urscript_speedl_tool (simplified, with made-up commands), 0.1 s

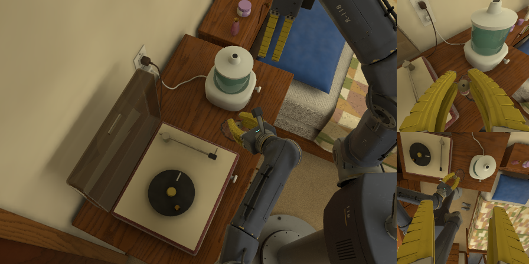R 181 627 518, 0 100 0, 37 0 93, 110. L 127 1012 478, -44 58 69, 85 1 53, 22. Camera 2284, 0 92 40, 100 0 0

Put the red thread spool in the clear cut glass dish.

right: speedl(in_tool([0.000, 0.000, 0.000, 0.00, 0.00, 0.00]), a=5)
right: rq_move(0)
left: speedl(in_tool([-0.071, 0.057, 0.063, 0.00, 0.00, 0.00]), a=5)
left: rq_move(254)
